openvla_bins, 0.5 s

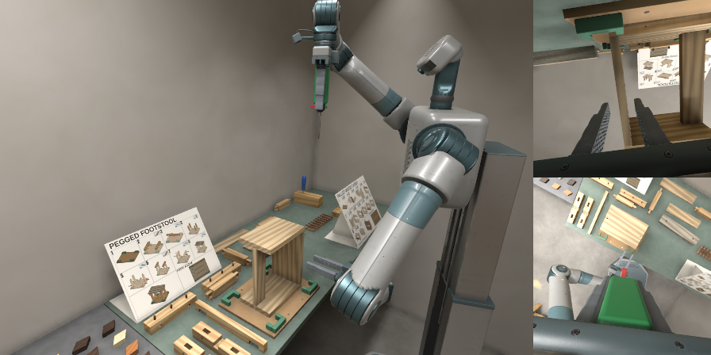R 169 -228 961, -2 95 30, 30 -28 91, 42. L 180 327 1177, -79 -20 58, -61 26 -75, 44. Base. Camera 823, 1 -95 -31

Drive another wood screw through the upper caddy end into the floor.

128 128 128 128 128 128 63 121 127 134 127 129 128 87 128 128 128
